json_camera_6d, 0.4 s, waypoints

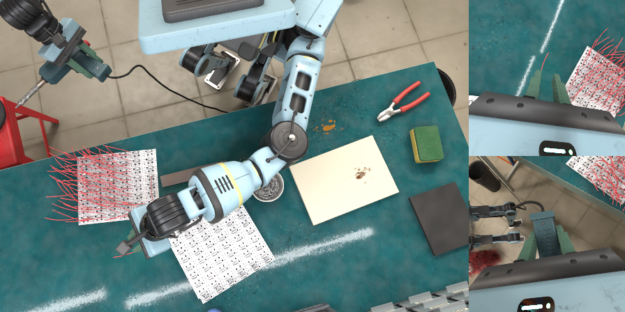R -370 -232 1020, 50 46 73, -49 85 -19, 37. L -238 208 944, -51 43 74, -44 -87 21, 23. Camera 1050, 0 -22 -98
{"right": {"position": [-0.370, -0.232, 1.020], "rotation": [0.711, 0.265, -0.652, -0.493, 0.848, -0.193], "gripper": 0.037}, "left": {"position": [-0.238, 0.208, 0.944], "rotation": [-0.739, 0.224, -0.635, -0.442, -0.873, 0.206], "gripper": 0.023}}

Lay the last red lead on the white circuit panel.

{"right": {"position": [-0.370, -0.232, 1.020], "rotation": [0.712, 0.265, -0.650, -0.493, 0.848, -0.196], "gripper": 0.027}, "left": {"position": [-0.254, 0.230, 0.957], "rotation": [-0.773, 0.163, -0.613, -0.360, -0.908, 0.214], "gripper": 0.023}}
